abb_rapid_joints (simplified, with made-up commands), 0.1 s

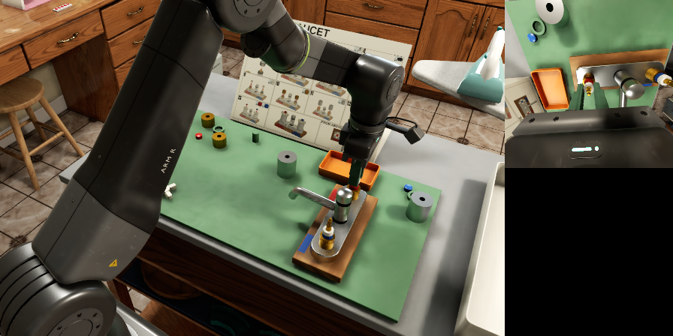R joints 11 51 69 0 60 74, 628 -178 112, 0 0 -100, -100 -8 0, 18. Torso joints 491. Base. Camera -39 -360 715, 63 41 -66, 55 -84 0
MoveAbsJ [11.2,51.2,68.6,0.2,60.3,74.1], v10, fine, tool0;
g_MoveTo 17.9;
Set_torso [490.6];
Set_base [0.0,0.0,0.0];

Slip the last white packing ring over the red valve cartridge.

MoveAbsJ [11.2,51.7,68.9,0.2,59.5,74.0], v50, fine, tool0;
g_MoveTo 0.1;
Set_base [0.1,0.0,0.0];
